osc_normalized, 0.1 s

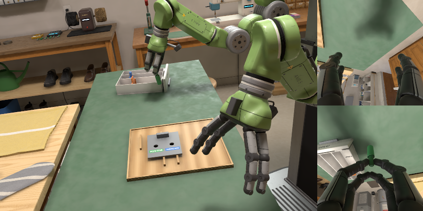R 528 -292 139, 29 -20 -94, 56 83 0, 6, tips 19 -8 145, 18 14 145, -18 4 146, -18 -6 146. L 592 389 169, 48 12 -87, -23 97 0, 126, tips 18 74 147, 18 -74 147, -18 -75 147, -18 74 147. Base. Camera 817 782 551, -23 -86 -46, -94 33 -13

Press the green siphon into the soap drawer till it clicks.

[0.015, -0.159, 0.016, -0.014, -0.011, -0.109, 1.00, 0.000, 0.000, 0.000, 0.000, 0.000, 0.000, 0.000, 0.000, 0.000, 0.000, 0.000, 0.000, 0.000, 0.000, 0.000, 0.000, 0.000, 0.000, -1.00, 0.000, 0.000, 0.000, 0.000, 0.000, 0.000, 0.000, 0.000, 0.000, 0.000, 0.000, 0.000, 0.000, 0.000, 0.000]
